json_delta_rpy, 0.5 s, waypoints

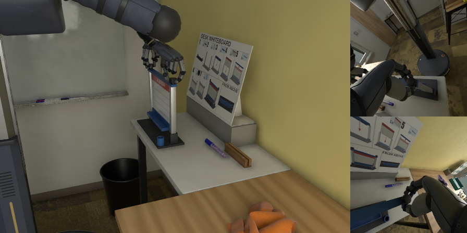R 478 -91 263, 0 0 -100, 71 -70 0, 20, tips 16 29 125, 24 65 125, 7 64 125, -10 43 56, -22 42 51. L 489 166 264, 0 0 -100, 86 51 0, 19, tips 15 -29 124, 24 -66 126, 6 -62 124, -10 -42 56, -22 -42 51. Camera 19 -1165 571, 37 85 -36, 92 -40 0

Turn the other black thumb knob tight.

{"right": {"position": {"x": 0.4, "y": -0.5, "z": 0.1}, "rotation": {"roll": -0.1, "pitch": 0.1, "yaw": 31.2}, "grip": 0.28, "thumb": {"thumb_x": 0.1, "thumb_y": -3.8, "thumb_z": 0.2}, "index": {"index_x": -0.1, "index_y": 4.2, "index_z": 0.0}, "middle": {"middle_x": 0.0, "middle_y": 3.9, "middle_z": 0.1}, "ring": {"ring_x": -0.2, "ring_y": 0.3, "ring_z": -0.3}, "little": {"little_x": 0.4, "little_y": 0.0, "little_z": 0.1}}, "left": {"position": {"x": -0.8, "y": 0.5, "z": 0.4}, "rotation": {"roll": 0.1, "pitch": 0.0, "yaw": 30.6}, "grip": 0.28, "thumb": {"thumb_x": 0.2, "thumb_y": 4.0, "thumb_z": 0.3}, "index": {"index_x": 0.1, "index_y": -4.2, "index_z": 0.3}, "middle": {"middle_x": 0.0, "middle_y": -4.1, "middle_z": 0.5}, "ring": {"ring_x": -0.2, "ring_y": -0.2, "ring_z": -0.2}, "little": {"little_x": 0.5, "little_y": 0.0, "little_z": -0.1}}}
